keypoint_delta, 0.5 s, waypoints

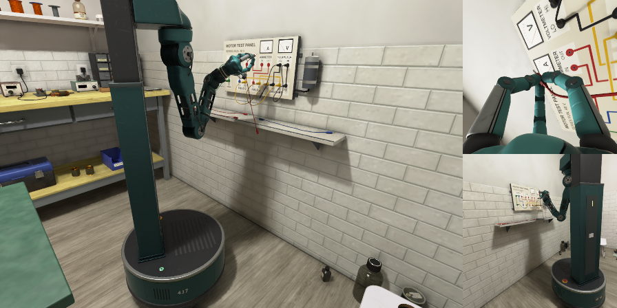R 104 -12 1305, 80 -37 48, -29 47 83, 6, tips 0 -7 149, 11 6 152, -12 7 152. Base. Camera 1133, 0 37 93, 100 -1 0

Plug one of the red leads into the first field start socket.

R487492573497638542489641518t500502499i489494494m510494495 B500500500
